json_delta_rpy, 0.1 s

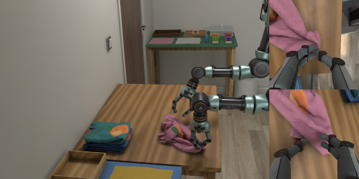R 544 -105 69, 41 36 -84, 90 -30 31, 32, tips 0 -25 146, 12 24 146, -12 25 146. L 451 164 43, -4 -13 -99, -97 23 0, 0, tips 0 8 146, 12 -4 147, -12 -5 146. Base. Camera 545 1395 861, 14 -91 -39, -99 -13 -7

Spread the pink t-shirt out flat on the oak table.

{"right": {"position": {"x": -5.9, "y": 4.6, "z": -2.9}, "rotation": {"roll": 1.1, "pitch": -0.6, "yaw": 1.0}}}
